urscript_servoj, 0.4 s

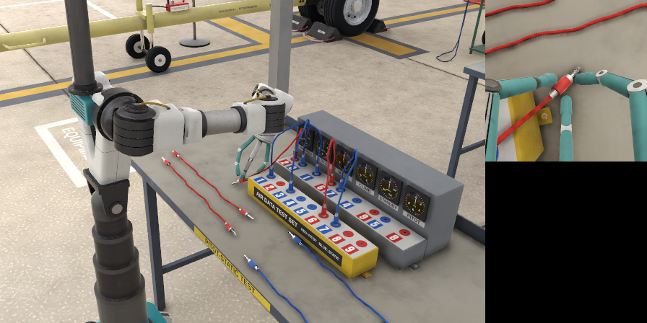R joints 85 8 -100 67 115 -93 14, 510 36 40, -52 2 -86, 62 70 -36, 27, tips 0 -20 200, 18 10 199, -17 10 199. Torso joints 378. Base. Camera -407 -1311 1020, 49 72 -49, 83 -56 1
servoj([1.4846, 0.1313, -1.7468, 1.1768, 2.0152, -1.6186, 0.2521])
rq_move(215)
set_thumb([0.000, -0.020, 0.200])
set_index([0.018, 0.010, 0.199])
set_middle([-0.017, 0.010, 0.199])
set_torso([0.378])
set_base([0.000, 0.000, 0.0000])

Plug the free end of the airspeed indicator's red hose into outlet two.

servoj([1.4828, 0.1435, -1.7723, 1.1979, 2.0160, -1.5951, 0.2535])
set_index([0.017, 0.010, 0.199])
set_torso([0.377])
set_base([0.000, 0.000, 0.0006])
